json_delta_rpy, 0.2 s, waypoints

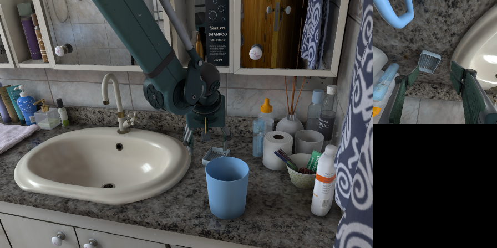R 680 485 886, 13 43 -89, -96 29 0, 97. Camera 454 -359 1397, 17 88 -44, 97 -21 -6

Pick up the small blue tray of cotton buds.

{"arm": {"position": {"x": 7.9, "y": 1.5, "z": 3.6}, "rotation": {"roll": 0.9, "pitch": -0.4, "yaw": 9.0}, "grip": 0.65}}
